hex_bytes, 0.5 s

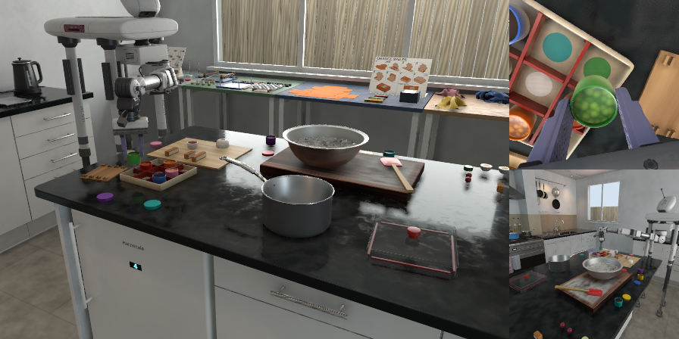R -414 465 1372, -1 100 1, -98 -1 -22, 42. Base. Camera 557, 0 36 93, 100 0 0

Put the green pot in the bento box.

8388588A67FE7EE7DEA90800800800
